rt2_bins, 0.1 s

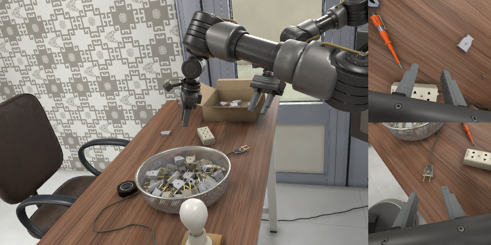R 502 174 863, -19 68 -71, 96 27 0, 43. L 671 378 835, 17 24 -96, 92 -38 7, 41. Camera -385 848 1335, 84 -37 -40, -46 -88 -14

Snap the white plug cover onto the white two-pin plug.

0 128 128 128 128 128 128 156 147 134 122 137 126 114 160
